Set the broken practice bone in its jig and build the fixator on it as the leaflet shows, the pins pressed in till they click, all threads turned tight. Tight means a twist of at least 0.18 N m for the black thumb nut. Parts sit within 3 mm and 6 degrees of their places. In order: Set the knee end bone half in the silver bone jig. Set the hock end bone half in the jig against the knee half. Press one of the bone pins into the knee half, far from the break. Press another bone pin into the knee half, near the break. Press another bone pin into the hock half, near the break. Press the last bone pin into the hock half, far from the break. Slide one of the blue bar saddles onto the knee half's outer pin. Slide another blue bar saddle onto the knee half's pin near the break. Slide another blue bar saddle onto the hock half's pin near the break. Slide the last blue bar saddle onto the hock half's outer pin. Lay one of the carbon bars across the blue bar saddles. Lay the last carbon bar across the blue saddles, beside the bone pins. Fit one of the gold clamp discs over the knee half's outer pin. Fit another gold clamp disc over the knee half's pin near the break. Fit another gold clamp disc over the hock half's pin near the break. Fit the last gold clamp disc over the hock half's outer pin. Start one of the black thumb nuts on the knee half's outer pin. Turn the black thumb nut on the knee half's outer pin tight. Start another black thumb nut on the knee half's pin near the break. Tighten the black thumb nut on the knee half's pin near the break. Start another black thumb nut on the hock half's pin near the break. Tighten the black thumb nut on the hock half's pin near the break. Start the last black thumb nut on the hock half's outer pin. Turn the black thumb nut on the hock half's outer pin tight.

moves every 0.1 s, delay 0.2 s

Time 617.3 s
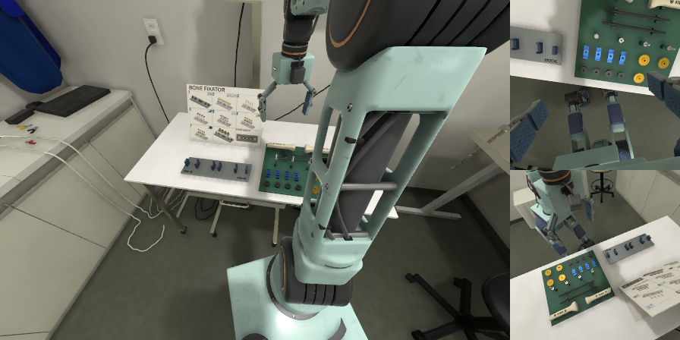C550 R525581378500600500596500526138e527502291

hold
B501502496
B502507485
B504515471
B507522457
B510527447
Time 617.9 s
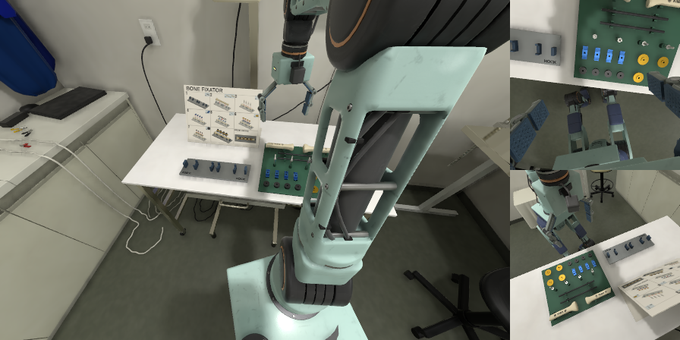C550 R525581378499600500596501526138e527502291

B511530440
B511532436
B511531436
B510529441
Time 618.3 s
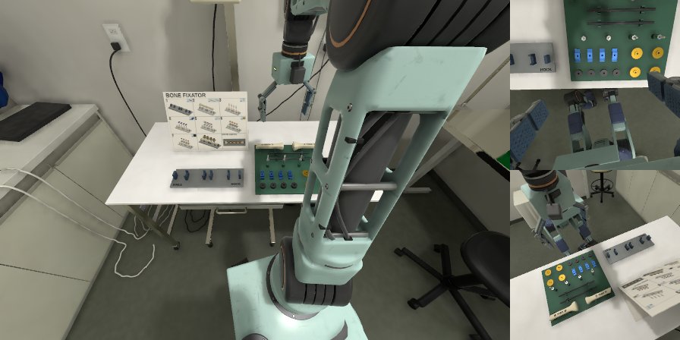C550 R525581378499600500596501526138e527502291

B509526448
B507521458
B505514471
B502507485
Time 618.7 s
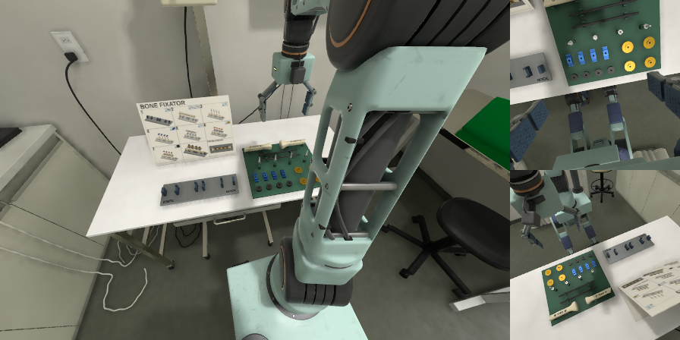C550 R525581378499600500596501526138e528502291

hold
hold
hold
hold
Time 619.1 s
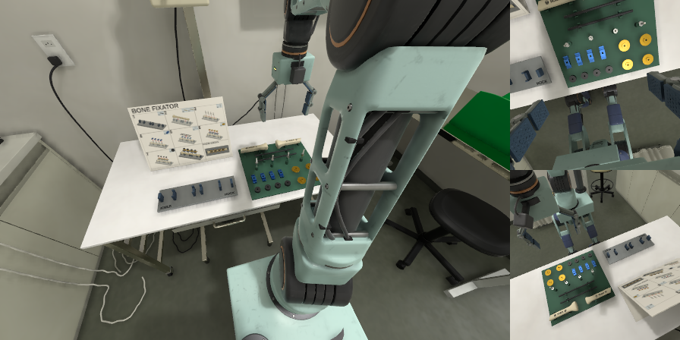C550 R525581378500600500596501526138e527502291

R500501501500501500460
R504506508500506500460
R507511515500512500460
R510514520500515500460
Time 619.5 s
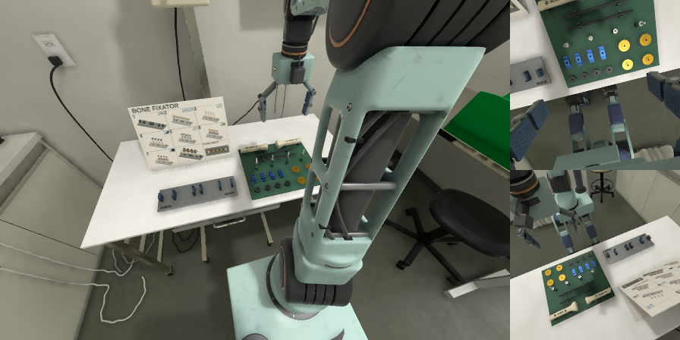C550 R526581379500600500597500523129e528503292

R510515521500516500460
R510516522500517500460
R510517523500518500460
R510516522501518500471
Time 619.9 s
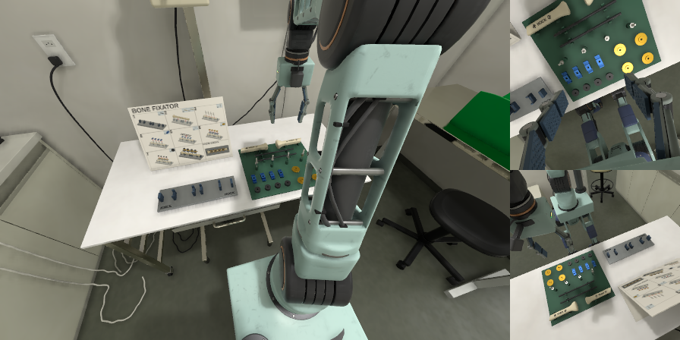C550 R530588388499600499600501498073e528506302

R510515522501517500500
R510515522501517500500
R510516522500517499500
R510516522500517499500
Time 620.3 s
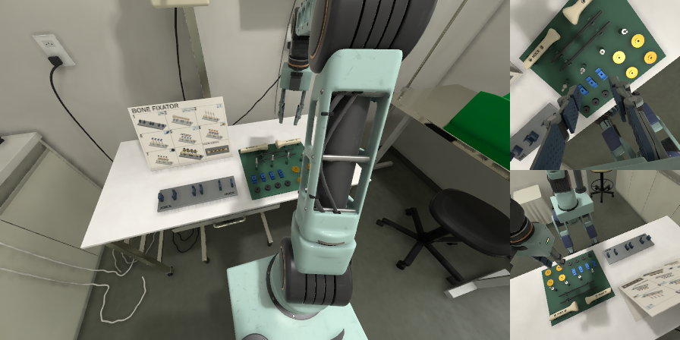C550 R534595398499600500596501472044e529511312

R510516522501517500500
R510516522501518500500
R510516522501518500500
R510517522501517500500
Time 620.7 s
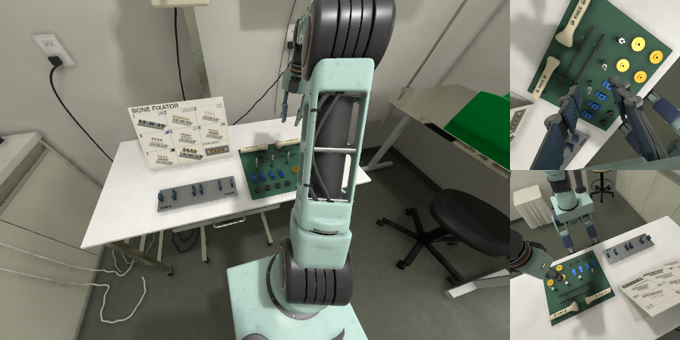C550 R539602408500600499585500448044e529518322

R511516522501517500500
R510515522500517500500
R510515522500517499500
R508513518501517499500
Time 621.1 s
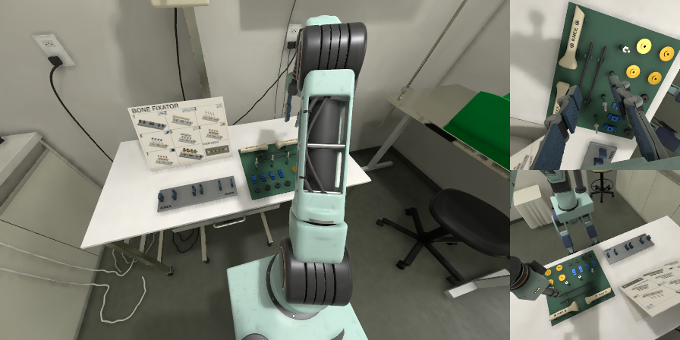C550 R543609417499600499569500427044e530527332

R506510513501516500500
R505508510501516500500
R504508509501516500500
R503506507500514500500
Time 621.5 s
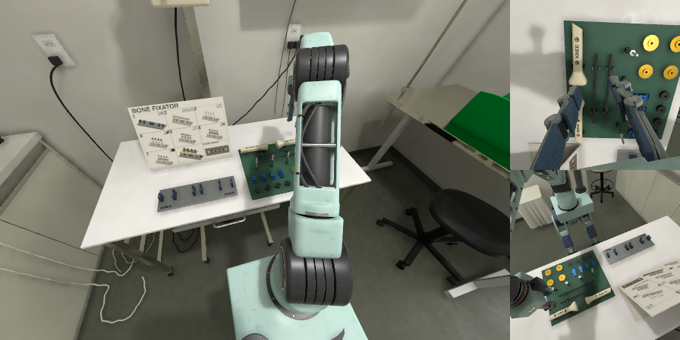C550 R546614424500600500548500412044e531534338

R503504506500511500500
R502504505500510500500
R502507505500509500500
R506517512501506500500
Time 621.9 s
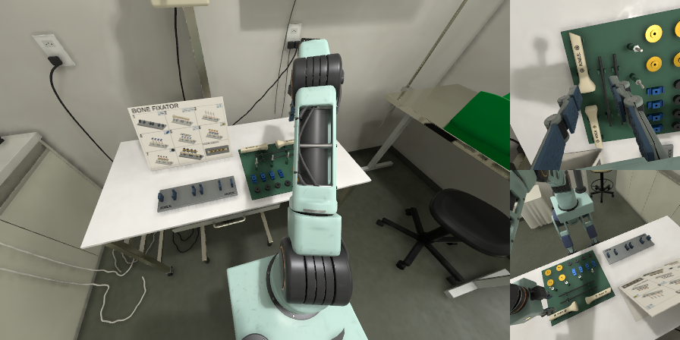C550 R547616427500600499531499405044e531538341

R509530519
R509542520500500500500
R507545515
R504538508
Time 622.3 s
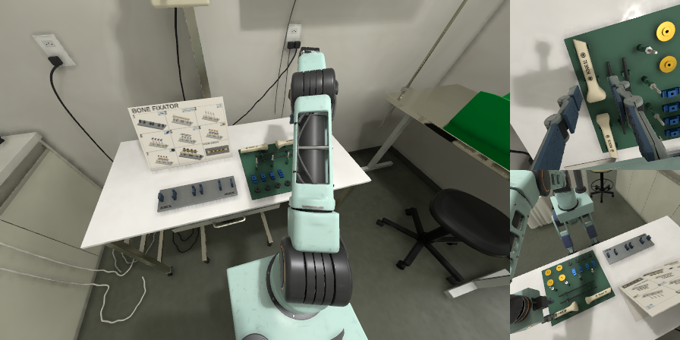C550 R550631434500600499526499403044e534550348

R501527503
R500517501
R500510501
R500504500
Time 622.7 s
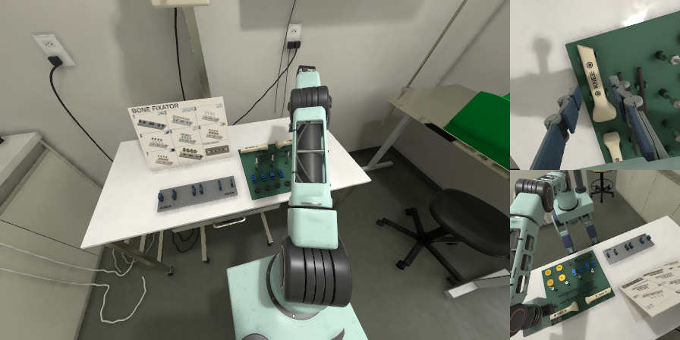C550 R551641435500600500526500403044e535557351

hold
hold
R500511500
R500522501499500500500
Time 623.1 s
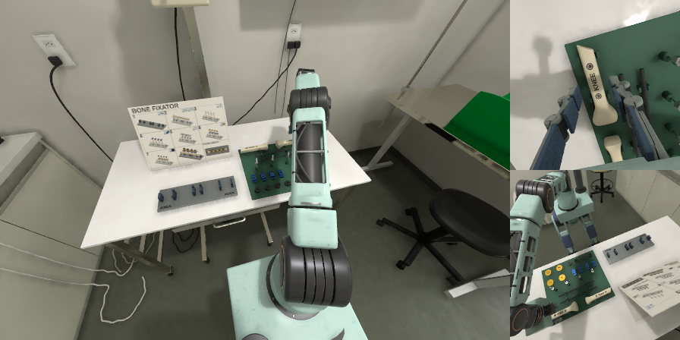C550 R551642436500600500526500403044e535557351

R499525501
R500520501
R500513500
R500509500
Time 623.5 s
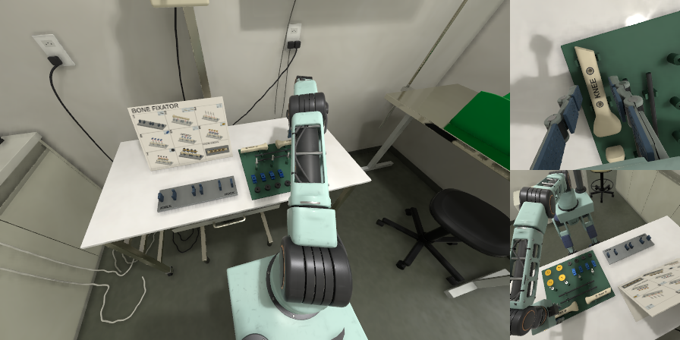C550 R551651436500600499526499403044e535562353

hold
hold
hold
R500500500500500500460
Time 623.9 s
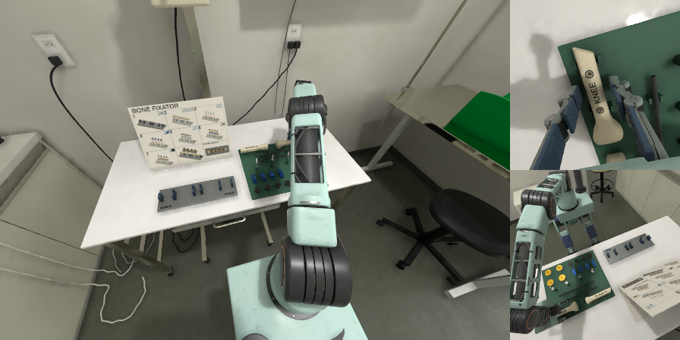C550 R551653436500600499526499403044e535563353

R500500500500500500460
R500500500500500500460
R500500500500500500465
hold
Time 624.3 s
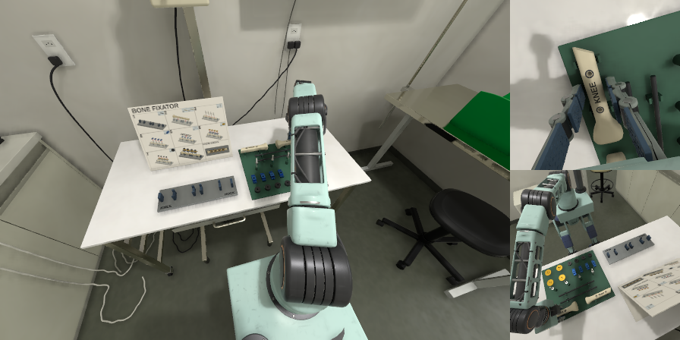C550 R551653436500600499526499403024e535563353

hold
hold
hold
R498486499
R494472496
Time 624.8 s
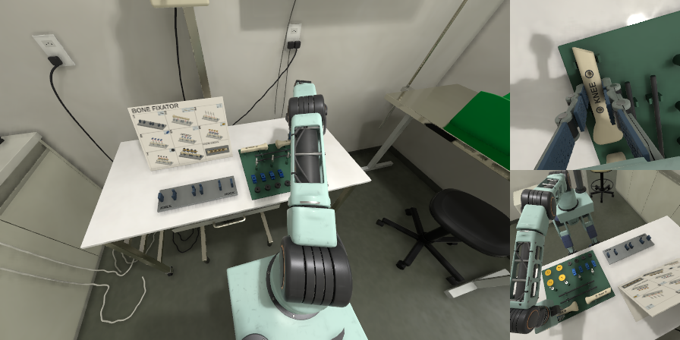C550 R551653436500600499526499403023e535563353

R481468487
R468475478
R459486473
R456495471
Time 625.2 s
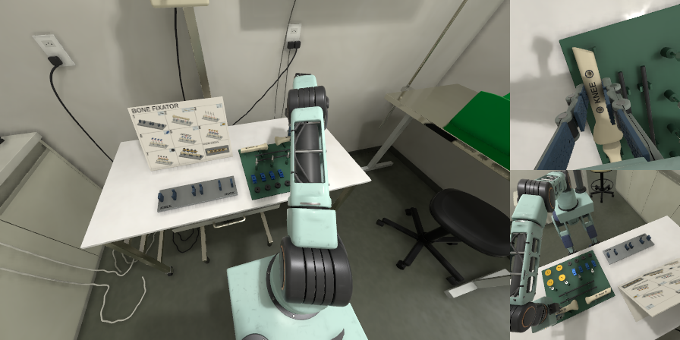C550 R545643432499600499526500403023e529549347

R455500471499500500500
R455500470
R455500470
R455500470
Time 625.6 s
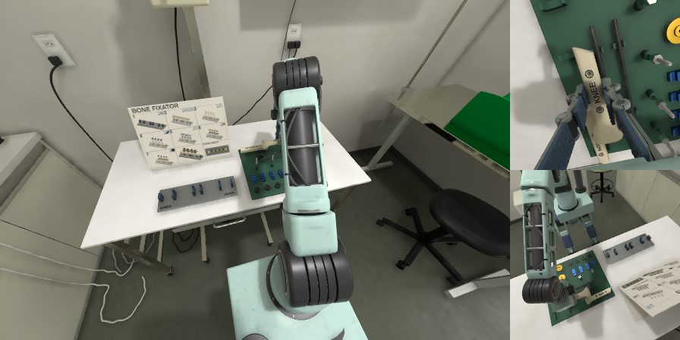C550 R526641419500600499526499403023e518535338

R454499470
R455499471
R455500471
R456500471
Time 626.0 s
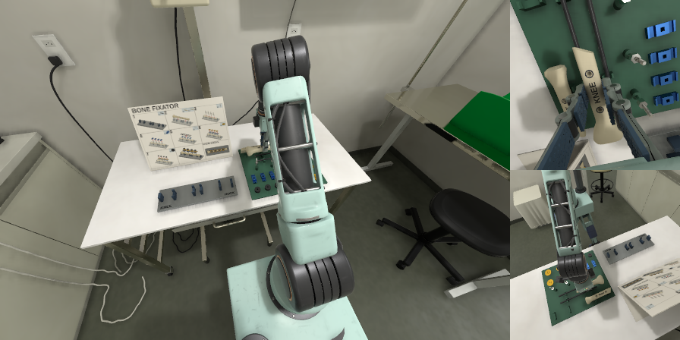C550 R506641406500600499526499403023e508527329

R456500470
R454500470
R454500470
R455500470
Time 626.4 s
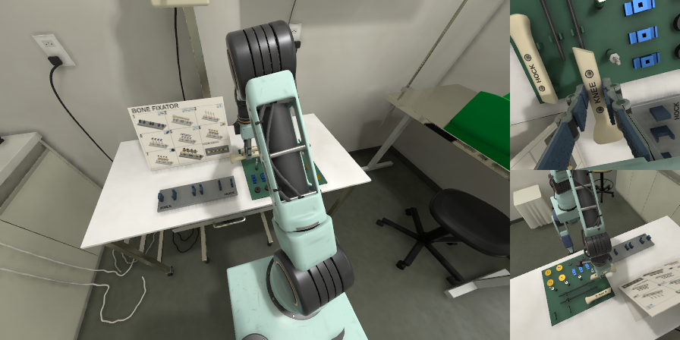C550 R487642393500600499525499403023e500523321

R455500470
R454500470
R455500471
R455500471
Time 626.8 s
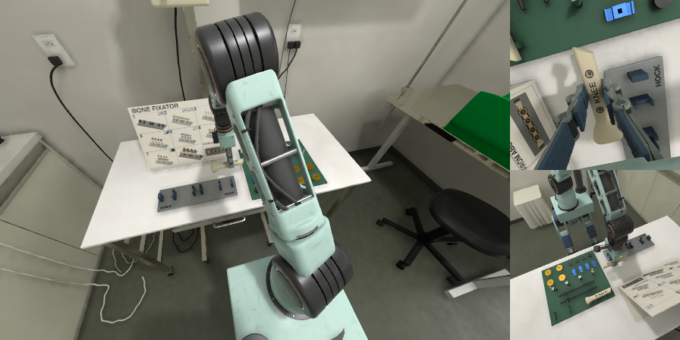C550 R467642380500600499525499403023e492520314

R455500470
R454500470
R455501470e485503489
R455501470
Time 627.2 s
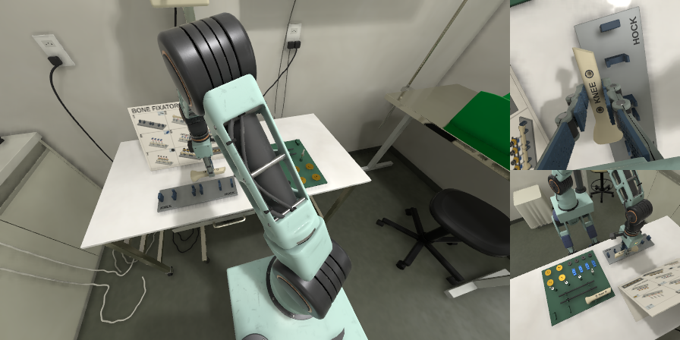C550 R447642367501600499525499403023e484521307

R460500474
R467499478
R476500484
R485500491
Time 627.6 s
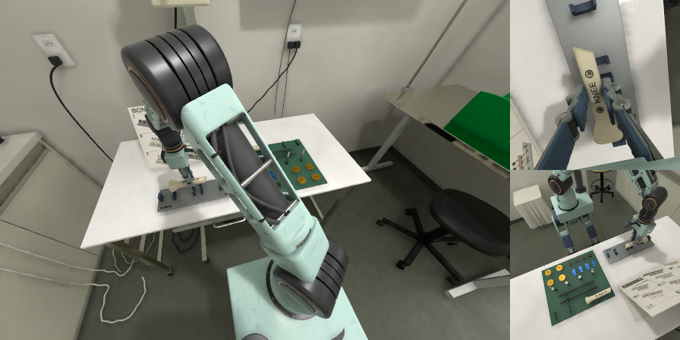C550 R429642354501600499526498403023e477523302

R493500496
R498499499500500501500
hold
hold
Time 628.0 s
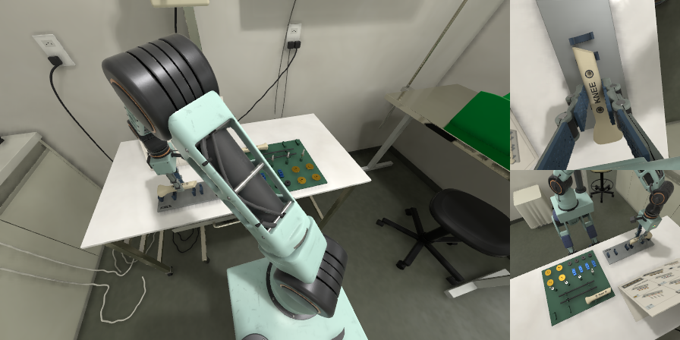C550 R423642351500600498526498403023e476523301

R500500500
R499502501
R498504501
R498505501
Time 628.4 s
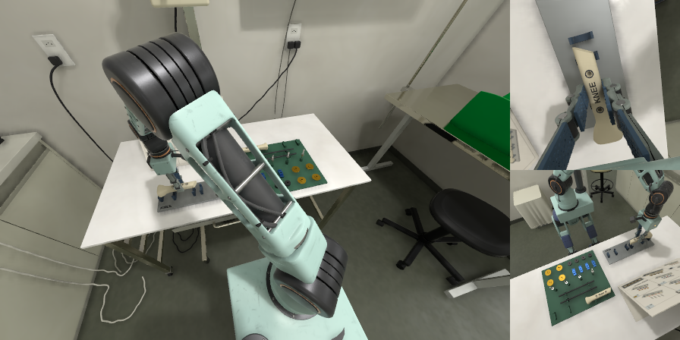C550 R423642351500600499526499403023e476524301

R499506500
R500506500
R501506500
R501505500
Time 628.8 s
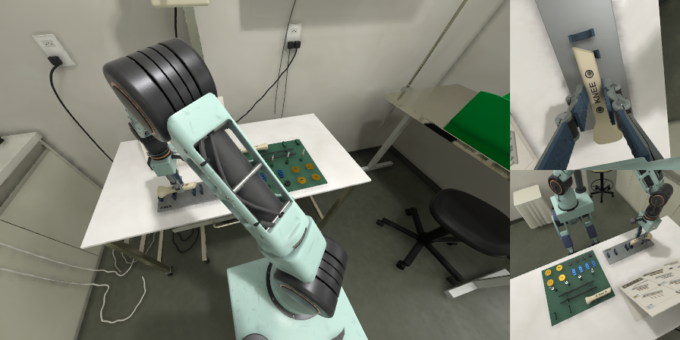C550 R423645351500600499526499403023e474525302

R500505500
R500505500
R500505500
R500505500
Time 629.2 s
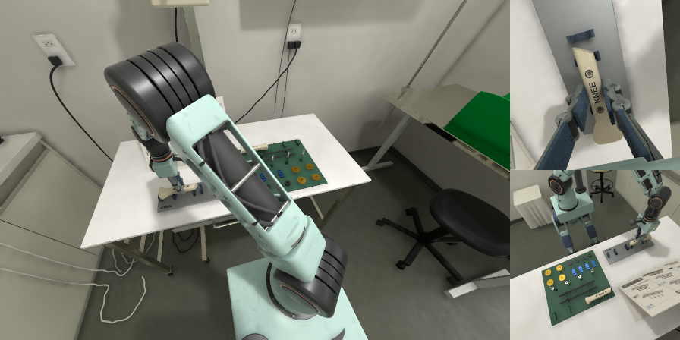C550 R423647351500600499526499403023e474526303

R500505500
R500506500
R500505500
hold
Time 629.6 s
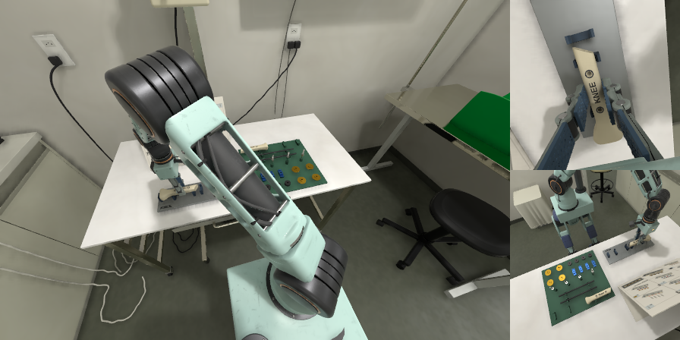C550 R423650351500600499526499403023e473527303

hold
R500502500500500500519
hold
hold
hold
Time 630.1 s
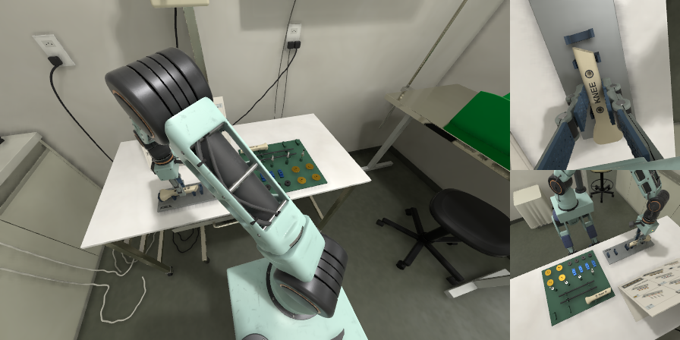C550 R423651351500600499525499403026e472527304

R500499500
hold
hold
hold
R501486501
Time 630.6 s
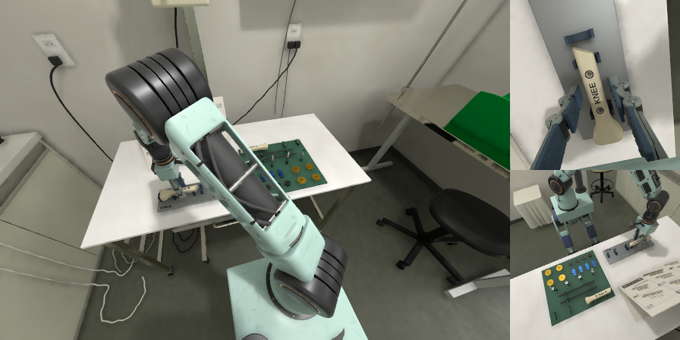C550 R423651351500600499526499403042e473527303

R503472504
R513464512
R523468522500500500503
R532480531
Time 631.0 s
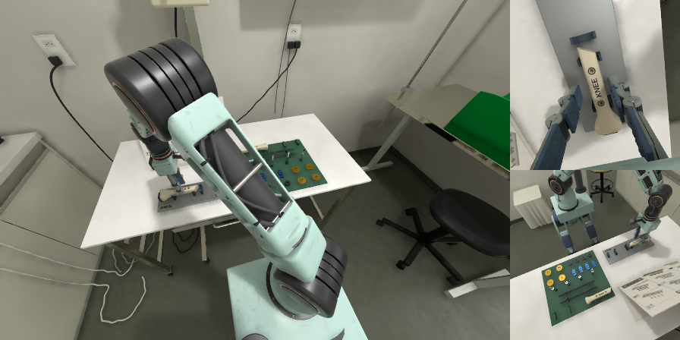C550 R427639355500600499526499403043e477523302

R537494535
R539503536
R540505538
R539504537
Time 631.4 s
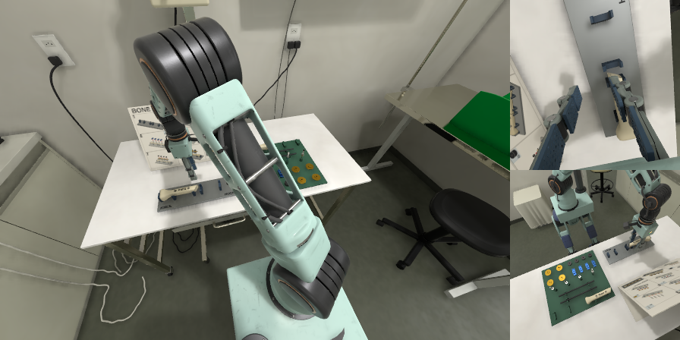C550 R440636368500600499526499403045e484521307

R539504537
R539504537
R539505537
R539504538
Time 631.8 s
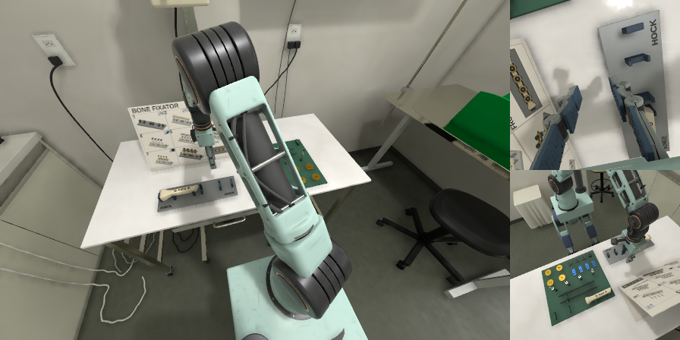C550 R457638384500600498526498403045e490524317

R539504537
R539504537
R539504537
R539505537
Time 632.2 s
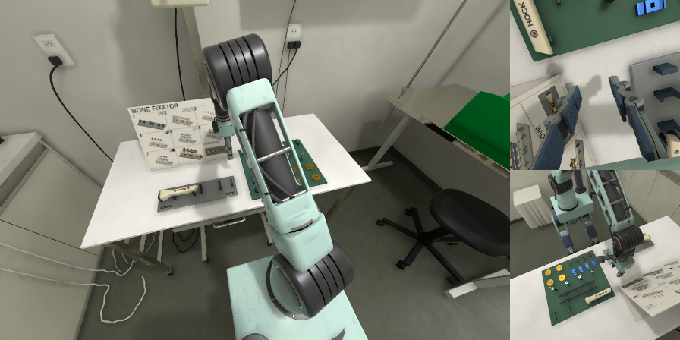C550 R474640401499600498526499403045e496529327

R538504536
R532504531
R526503525
R518502517
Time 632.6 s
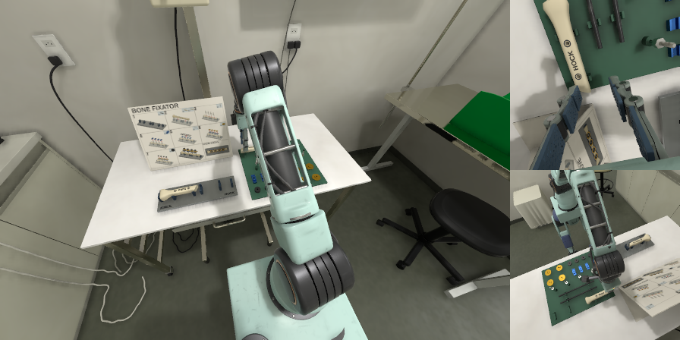C550 R490641416499600498526498403045e503538337

R510501510
R504500504
R501500501
hold
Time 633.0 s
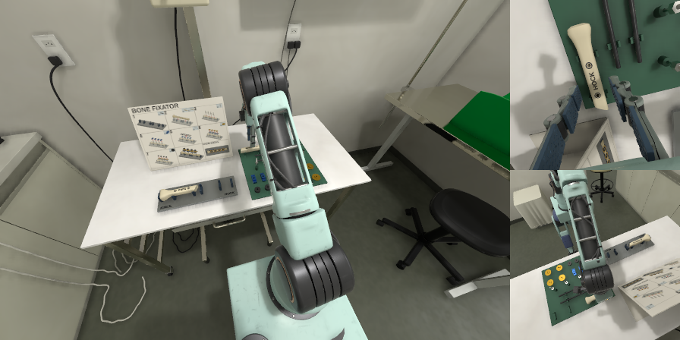C550 R495642421499600499526499403045e505541340

hold
R500511501
R500522501500500499500
R500525500
R499520500
